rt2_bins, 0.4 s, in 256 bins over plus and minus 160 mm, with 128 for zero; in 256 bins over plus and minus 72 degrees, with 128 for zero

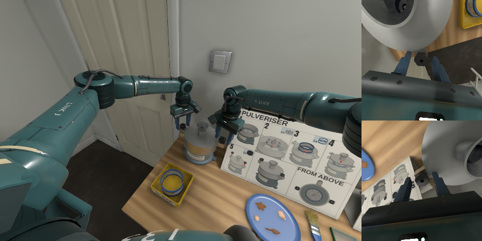R 557 15 158, 0 0 -100, 46 89 0, 48. L 578 215 156, 0 0 -100, -79 61 0, 48. Base. Camera 110 33 564, 74 30 -60, 38 -92 0

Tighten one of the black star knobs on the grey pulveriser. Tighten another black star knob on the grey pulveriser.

0 128 128 128 128 128 213 143 128 128 128 128 128 213 143 128 128 128
